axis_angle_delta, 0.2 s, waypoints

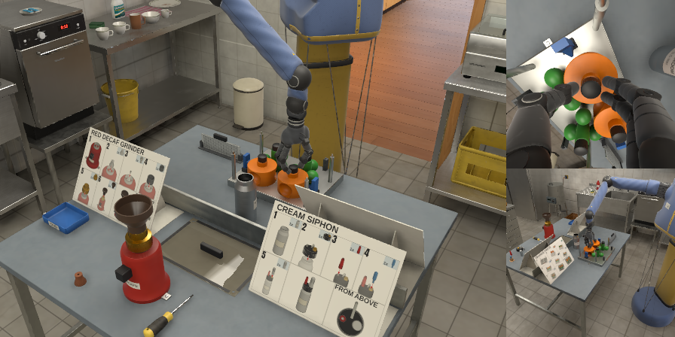R 772 -397 150, 0 -1 -100, 22 -98 1, 39, tips 0 -32 177, 15 29 179, -15 30 178. Base. Camera 2363 -852 1192, -83 15 -54, 19 98 -1

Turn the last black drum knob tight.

position: 0.0 0.0 0.0; rotation: -0.02 0.10 -0.99 0.1; gripper: 3.0; thumb: 0.0 0.7 -0.2; index: 0.0 -0.6 -0.1; middle: 0.0 -0.5 -0.1
base: 0.0 0.0 0.0
